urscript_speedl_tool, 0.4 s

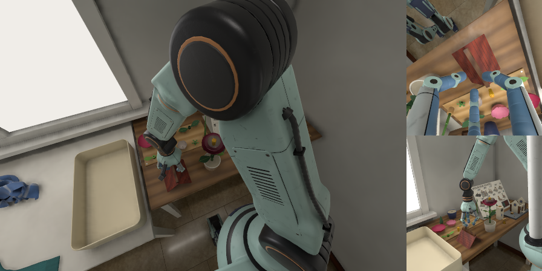R -130 636 253, 0 100 -1, -79 1 61, 35, tips 0 -25 146, 22 13 146, -22 13 147. Base. Camera 763, 0 84 54, 100 0 0

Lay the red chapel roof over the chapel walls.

speedl(in_tool([0.003, 0.008, 0.027, 0.00, 0.00, 0.00]), a=5)
rq_move(192)
set_thumb([0.000, 0.000, 0.000])
set_index([0.000, 0.000, 0.000])
set_middle([0.000, 0.000, 0.000])
set_base([0.000, 0.000, 0.000])
